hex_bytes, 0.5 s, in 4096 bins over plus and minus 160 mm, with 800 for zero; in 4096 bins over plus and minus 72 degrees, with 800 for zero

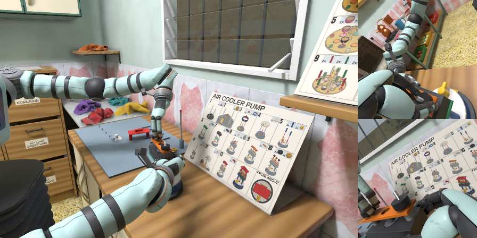R -44 333 617, -39 26 88, 92 0 40, 39, tips 12 15 104, 20 67 106, 4 68 106. L -70 286 699, 0 100 0, 8 0 100, 11, tips 26 -29 103, 16 -59 105, 3 -46 103. Base. Camera 464, 0 32 95, 100 1 0

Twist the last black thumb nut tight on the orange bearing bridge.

7FE7F87F2800800800B1F8117F28018008008008008008007EA7E980D807800802FE282080982280081A7FD7FF823802800800800
